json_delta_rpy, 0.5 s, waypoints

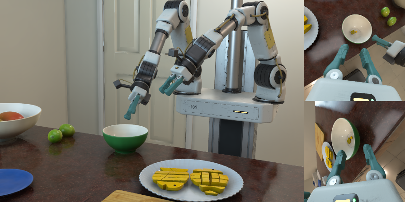R 520 -233 103, 74 1 -67, -53 -60 -60, 40. L 530 -96 197, 53 -47 -71, -67 -74 0, 26. Camera 1686 357 421, -90 -39 -21, -40 92 2

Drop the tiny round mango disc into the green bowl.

{"right": {"position": {"x": -37.0, "y": 9.6, "z": 24.5}, "rotation": {"roll": 0.0, "pitch": 0.1, "yaw": 0.1}}, "left": {"position": {"x": -0.3, "y": 0.0, "z": 0.2}}}
